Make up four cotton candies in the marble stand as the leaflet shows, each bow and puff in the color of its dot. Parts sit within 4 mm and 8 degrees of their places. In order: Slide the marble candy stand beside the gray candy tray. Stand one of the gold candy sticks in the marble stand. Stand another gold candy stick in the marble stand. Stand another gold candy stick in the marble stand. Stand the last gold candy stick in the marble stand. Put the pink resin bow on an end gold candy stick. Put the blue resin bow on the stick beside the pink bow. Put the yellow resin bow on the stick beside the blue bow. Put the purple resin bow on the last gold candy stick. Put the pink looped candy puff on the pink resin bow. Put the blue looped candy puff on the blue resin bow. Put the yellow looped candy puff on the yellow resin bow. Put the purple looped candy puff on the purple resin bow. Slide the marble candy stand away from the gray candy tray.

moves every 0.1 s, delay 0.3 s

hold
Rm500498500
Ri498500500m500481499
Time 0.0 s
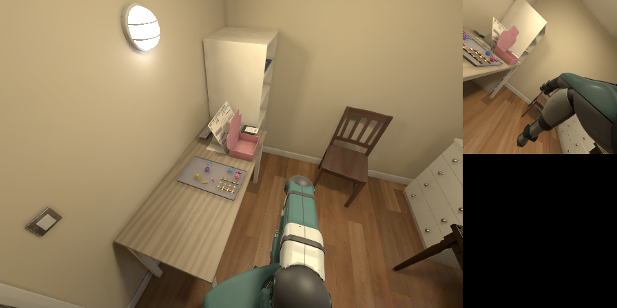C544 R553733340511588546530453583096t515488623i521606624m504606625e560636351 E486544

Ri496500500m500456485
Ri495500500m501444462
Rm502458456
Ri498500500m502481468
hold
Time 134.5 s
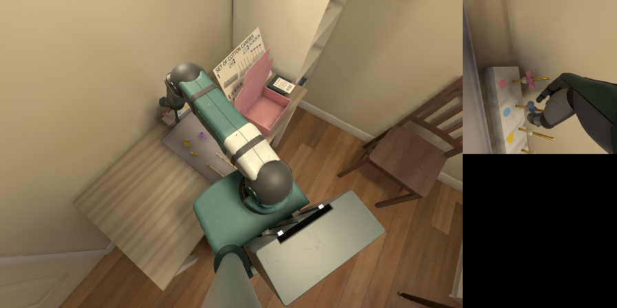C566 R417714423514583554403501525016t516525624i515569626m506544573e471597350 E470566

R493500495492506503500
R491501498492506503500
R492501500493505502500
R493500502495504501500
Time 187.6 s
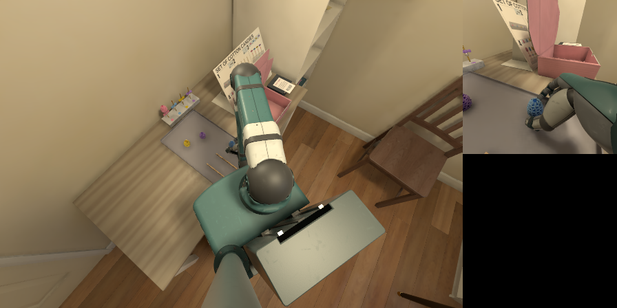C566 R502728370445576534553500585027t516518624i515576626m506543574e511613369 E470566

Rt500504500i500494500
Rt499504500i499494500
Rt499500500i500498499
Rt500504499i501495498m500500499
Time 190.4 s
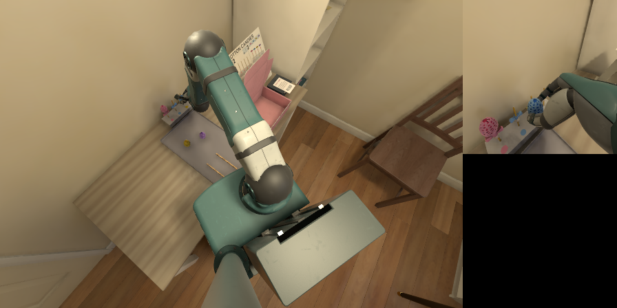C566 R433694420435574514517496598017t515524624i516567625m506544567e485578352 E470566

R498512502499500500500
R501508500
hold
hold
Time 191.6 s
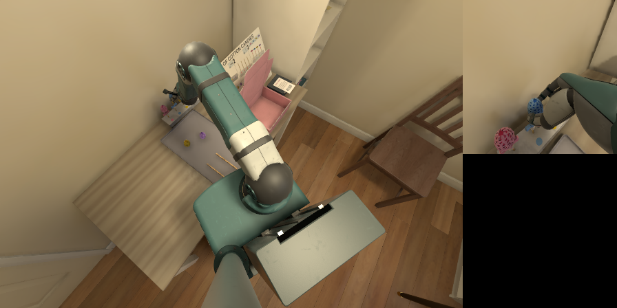C566 R421697425436576508512500599017t515524624i516567625m506544567e480585352 E470566

R500503500
R500504500
R500504500
R500503500
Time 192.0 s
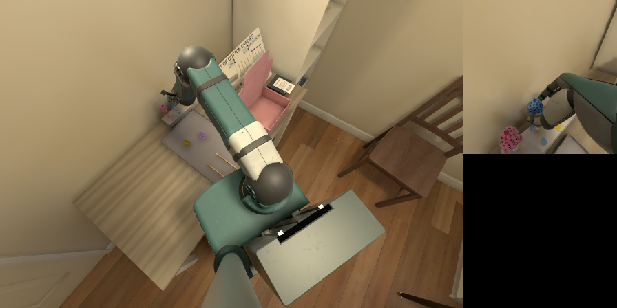C566 R418699425436576508511500599017t515524624i516567625m506544567e478587352 E470566

hold
hold
hold
R501502500
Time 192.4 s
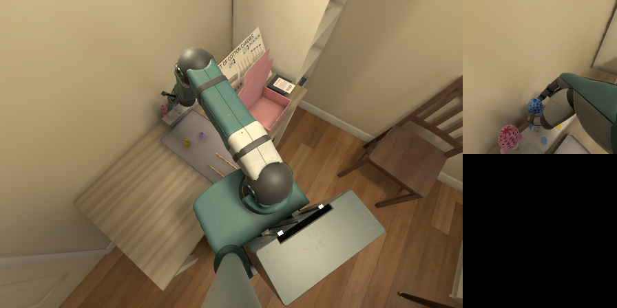C566 R418700425436576508511500599017t515524624i516567625m506544567e478588352 E470566

R501504500
R501506499
R501507499t502504499i500495499m500501499
R501507499
R502507499
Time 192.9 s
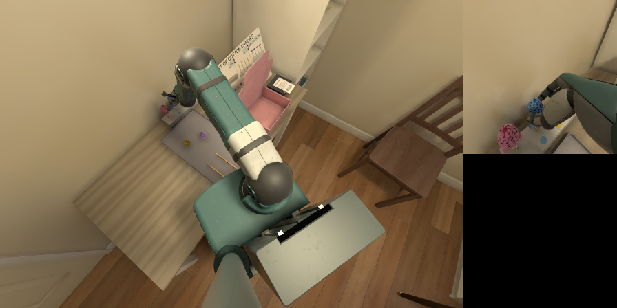C566 R418701425436576508512500599017t515524624i516567625m506544567e478589353 E470566

R501506499
R501505500
R500503500
hold
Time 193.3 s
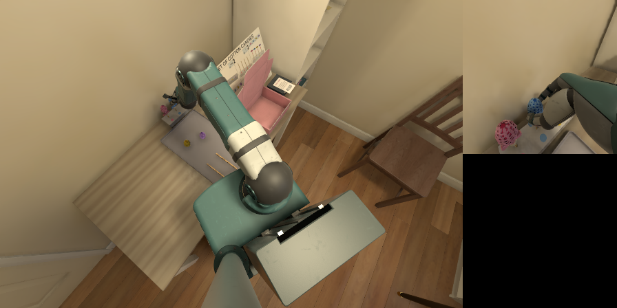C566 R419704424436576508512500599017t517524624i515567625m506545566e478591353 E470566

hold
hold
Rt500502500i500498500
Rt501500500i500499500
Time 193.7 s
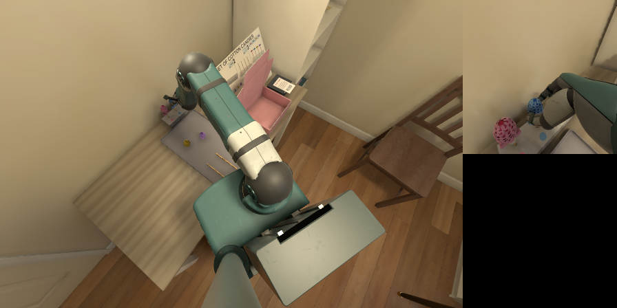C566 R419706424436576508512500599017t517524624i515567625m506545566e477593353 E470566

Rt500498500i500502500
Rt500496500i500504500
Rt499492500i500510500m500500502
Rm500498504
Rt499496500m500500505
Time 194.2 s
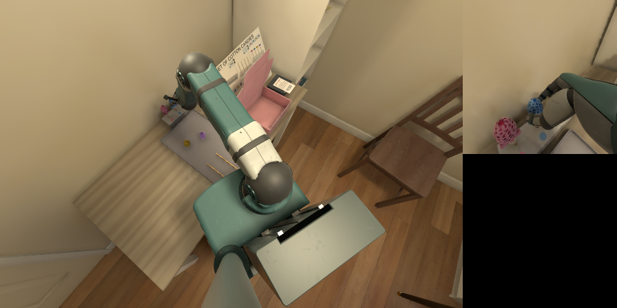C566 R419706424436576508512500599019t517523624i515568625m506545566e477593353 E470566

Rm500500505
Rm500500504
hold
hold
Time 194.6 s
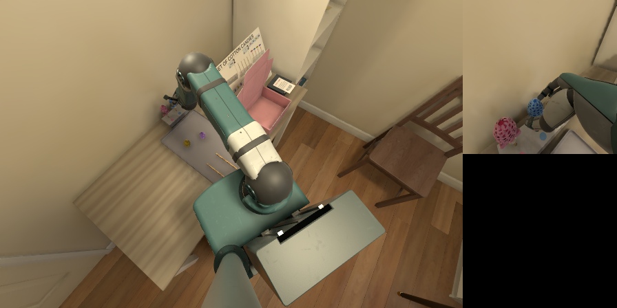C566 R419706424436576508512500599030t516516624i515577625m506543570e477593353 E470566

Rm500500501
hold
hold
R508499498500501500500t499498500i500503500
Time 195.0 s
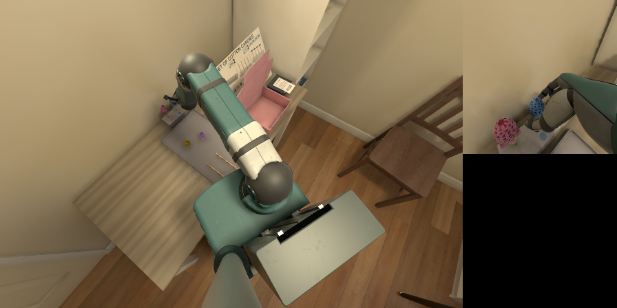C566 R419706424436576508512500599030t516515624i515578625m506543574e477593353 E470566

R516498494
R521499487500502500500i500502500
R524501479
R526505468
R526508460501499499500
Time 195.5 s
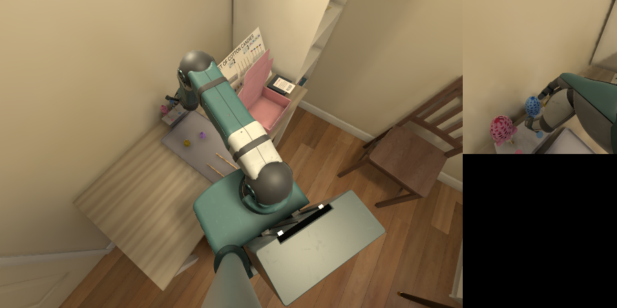C566 R423705423436576509513499599032t515514624i515580625m506543574e479591354 E470566

R526510454
R524510452500499500500
R523510449
R522511448499499501500
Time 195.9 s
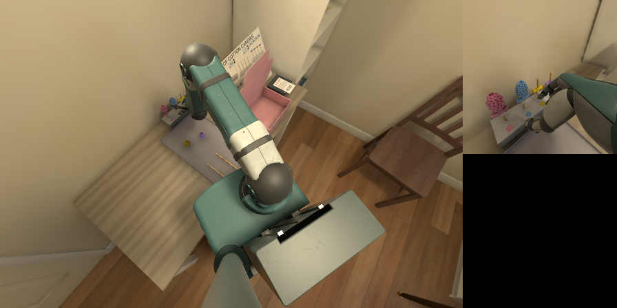C566 R434707410436577510514499599033t515514624i515580625m506543574e480586353 E470566

R521511447499498501500
R518512449499497500500
R509513461499497500500
R499514476499497500500
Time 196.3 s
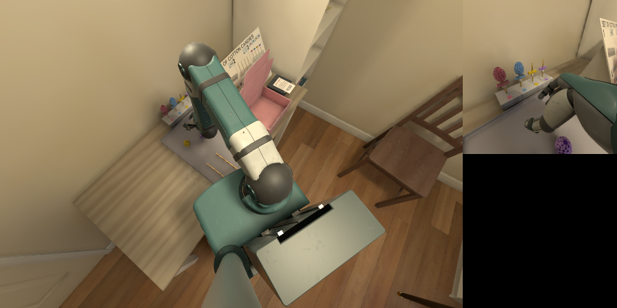C566 R445711389436576509512499599033t515514624i515580625m506543574e479586352 E470566

R492514489499497500500
R489512496500497500500
R493507499
hold
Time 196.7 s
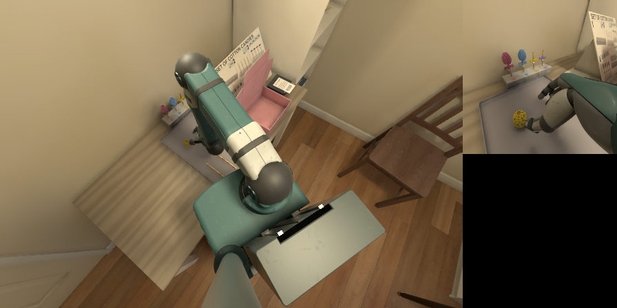C566 R450716373436576506509500600033t515514624i515580625m506543574e475592352 E470566

hold
R494504501500499500500
R488509501500498500500
R486512500500497500500
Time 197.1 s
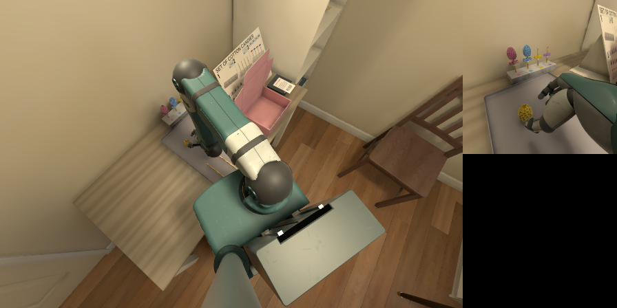C566 R447720371436576504506500600033t515514624i515580625m506543574e473595351 E470566

R488513501
R492512501500499500500
R496510500500499500500
R499506500
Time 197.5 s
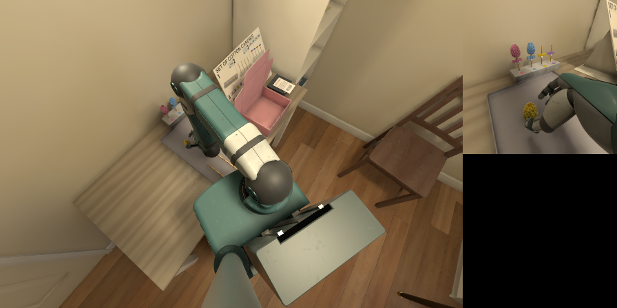C566 R444723371435576502504500600033t515514624i515580625m506543574e471598350 E470566

R500502500
hold
hold
R500500500t500505500i500495500
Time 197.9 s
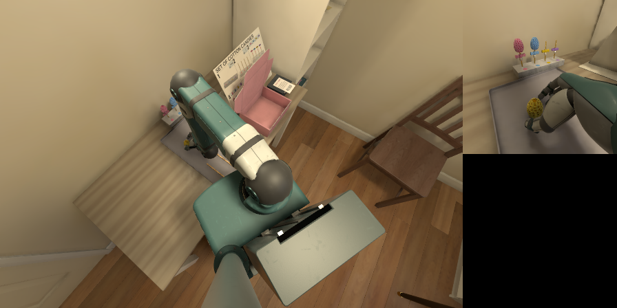C566 R441728371435576501501500600033t515514624i515580625m506543574e470602350 E470566

R500501500
Rt500505500i500495500
Rt500504500i500495500
Rt500503500i500495500
Rt500503500i500495500
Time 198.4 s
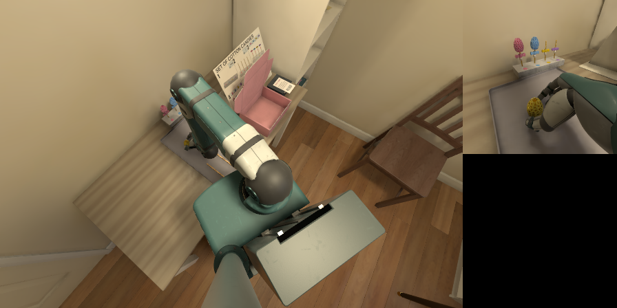C566 R440728371435576501501500600027t515517624i515576625m506543574e470603350 E470566

Rt500503500i500495500
Rt500504500i500495500
Ri500494500
Rt500502500i500497499
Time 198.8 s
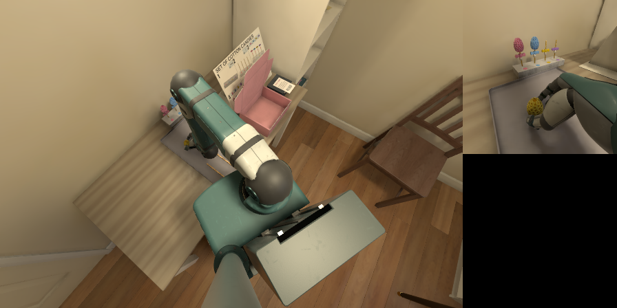C566 R440728371435576501501500600021t515521624i515571625m506543574e470603350 E470566

Rt500504499i501495498m500500497
hold
Rt501507499i501494499m500500497
Rm500500497
Rm500500497
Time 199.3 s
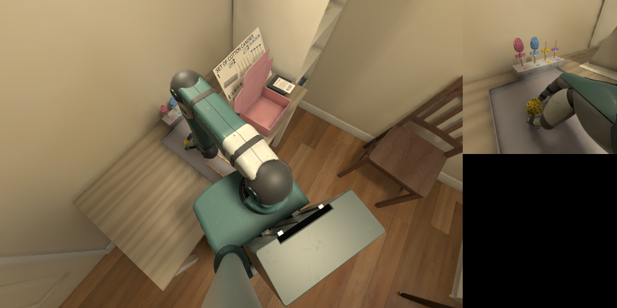C566 R440728371435576501501500600019t515522624i515568626m506543574e470603350 E470566

Rt500505499m500500497
hold
Rm500501498
hold
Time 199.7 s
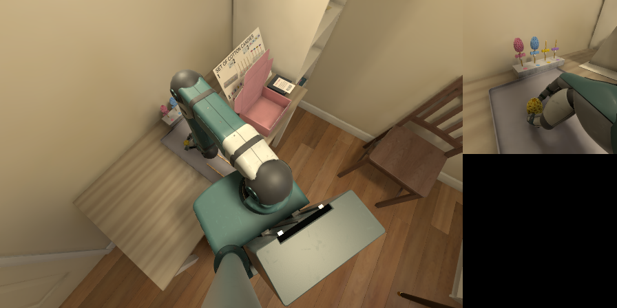C566 R440728371435576501501500600017t515523624i515567625m507544569e470603350 E470566

R500499500
R500494500
R500487501
R499481507500501500500
R499477516500502500500
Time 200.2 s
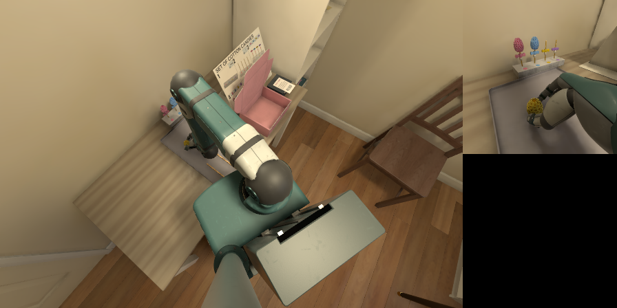C566 R440728371435576501501500600018t515523624i516567625m507545567e470603350 E470566

R497473532500504500500
R495472545500505500500
R495472552500505499500
R494473553501505499500
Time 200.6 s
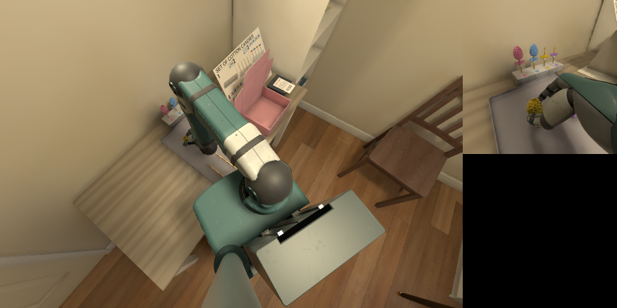C566 R440721374435576502503500600017t515523624i516567625m507545567e472595350 E470566

R495474554501505500500
R497475555501505500500
R500476556501505500500
R502477555501505500500
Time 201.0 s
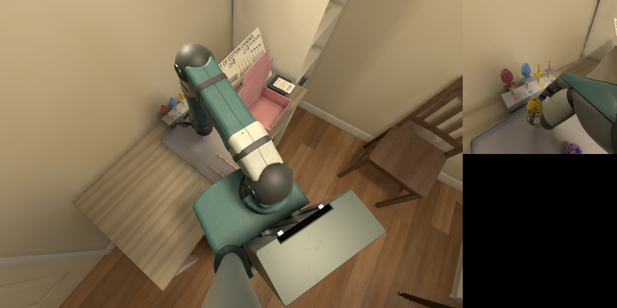C566 R437709395436577507510499599017t515523624i516567625m507545567e478584351 E470566

R502479554501505500500
R503481551500505500500
R504491538499504500500
R503501523499503501500
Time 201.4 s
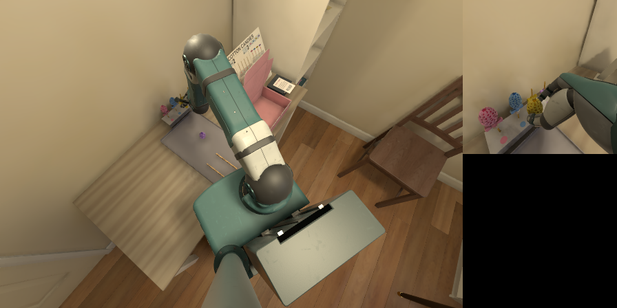C566 R436698419437576513518498598017t515523624i516567625m507545567e484580353 E470566

R502508511
R502511503
R501507501501500500500
R501503500
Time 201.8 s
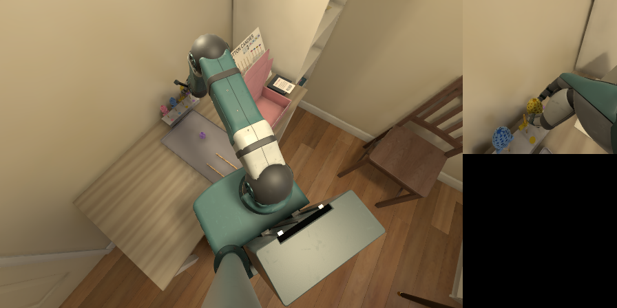C566 R436694436437576515523500597017t515523624i516567625m507545567e487583356 E470566

hold
hold
R494500500500499500500
R486500500500498500500
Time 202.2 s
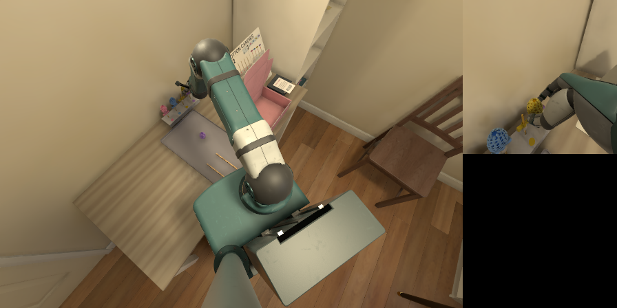C566 R436697437437576516524499597017t515523624i516567625m507545567e487586357 E470566

R482501501500498500500
R482502501500498500500
R488503500t501505499
R495504500
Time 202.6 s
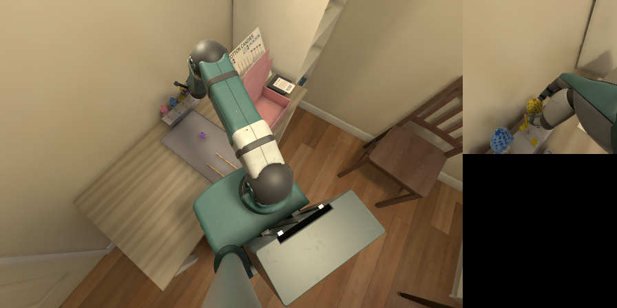C566 R434697437437576515522499597017t515523624i516567625m507545567e486587357 E470566

R499504501500500500500
R500504500
R501504500
R501504500
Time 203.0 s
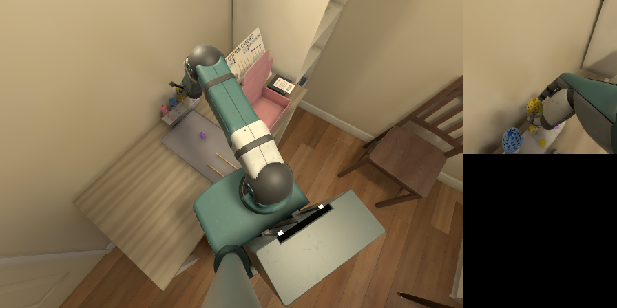C566 R429698437436576513520500598017t515523624i516567625m507545567e484589356 E470566

hold
hold
R500500500
hold
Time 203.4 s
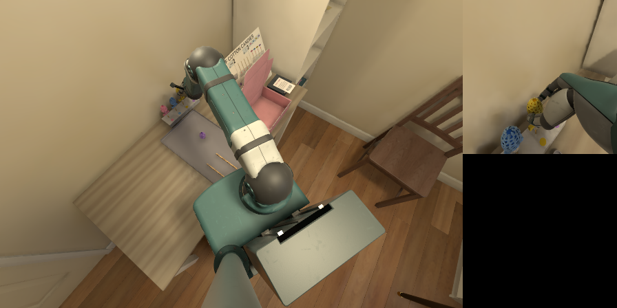C566 R429700437437576513520500598017t516524624i516567625m507545567e484591357 E470566

hold
R500502500
R500504499
R501506498
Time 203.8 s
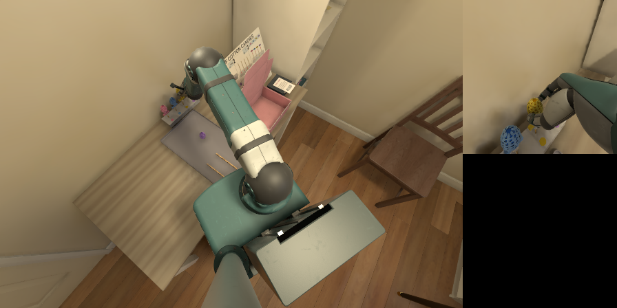C566 R429701437436576513520500598017t516524624i516567625m507545567e484591357 E470566

R501507497
R501508497
R501507498
R500506499
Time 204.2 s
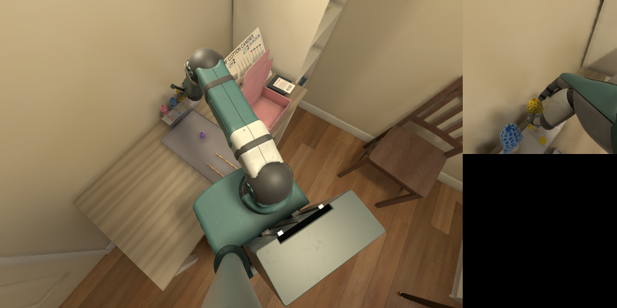C566 R429702437436576513520500598017t516524624i516567625m507545567e484592357 E470566

R500505499
hold
hold
hold
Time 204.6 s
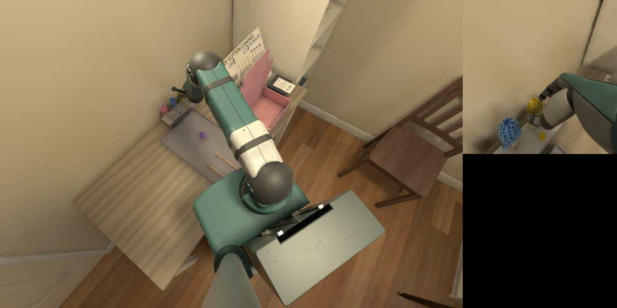C566 R429705436436576513520500598017t516524624i516567625m507545567e483594357 E470566

Rt500502500i500498500
Rt499500500i500499500
Rt500498500i500502500
Rt500496500i500504500
Rt500492500i500510500m500500502
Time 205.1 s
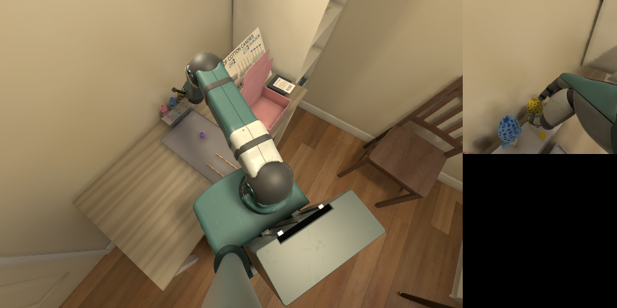C566 R429706436436576513520500598018t516523624i515567626m507545567e483595357 E470566

Ri500509500m500499504
Rt500496500m500499505
Rm500499505
hold
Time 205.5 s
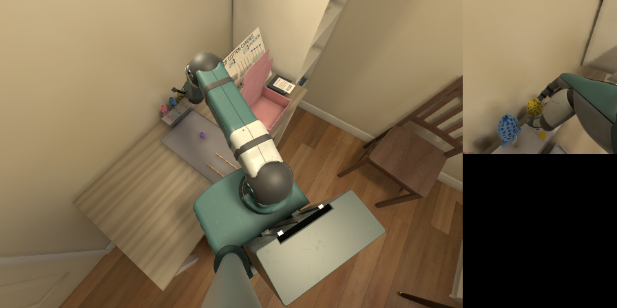C566 R429706436436576513520500598026t515518624i515574626m507544568e483595357 E470566

hold
hold
Rm500500501
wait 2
R507499498500501500500t500498500i500502500
R515498495500502500500
R521498489500502500500i500502500
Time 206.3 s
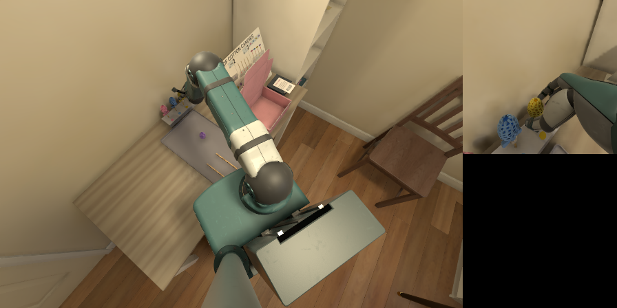C566 R429706436436576513520500598030t515515624i515578625m507543574e483595357 E470566

R524500482500502500500
R527503473500502500500
R529505466500502500500
R529506461499502500500
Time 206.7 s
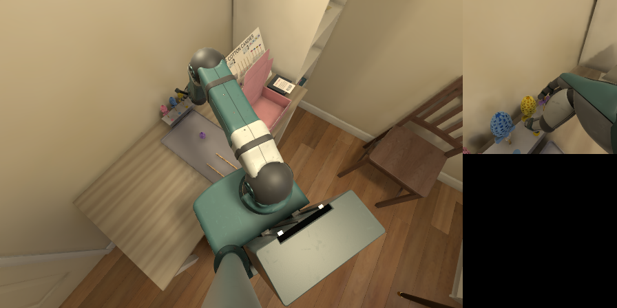C566 R435705434437576515522500598033t515514624i515580625m507543574e485592358 E470566

R529507459499502500500
R528508458
R528509456500501500500
R528509454500501500500
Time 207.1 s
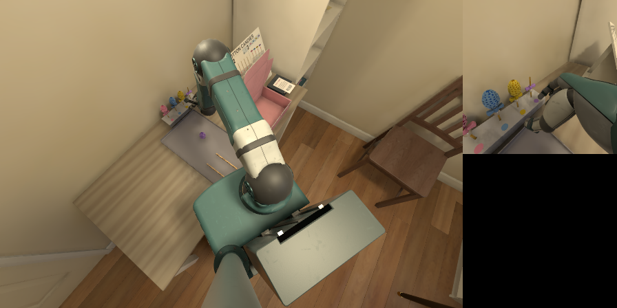C566 R446707422437576516525500597033t515514624i515580625m507543574e488586357 E470566

R528509453500501500500
R527510452499501500500
R524511455
R513512469500500500500
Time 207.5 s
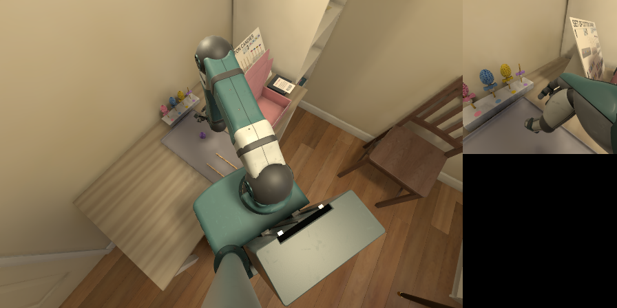C566 R460711401438576518527500596033t515513624i515580625m507543574e490585358 E470566

R501514484500498500500
R493514494
R490512500500498500500
R494507502
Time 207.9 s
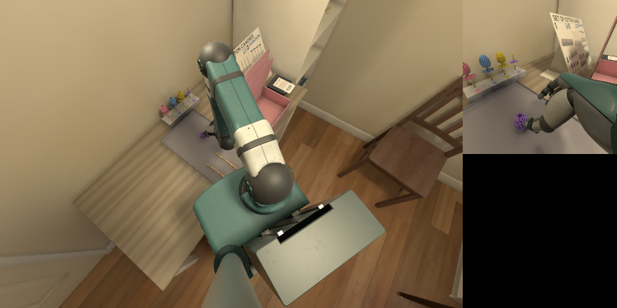C566 R470715383438576519529500596033t515513624i515580625m507543574e490591360 E470566

hold
R500500500
hold
R499501500
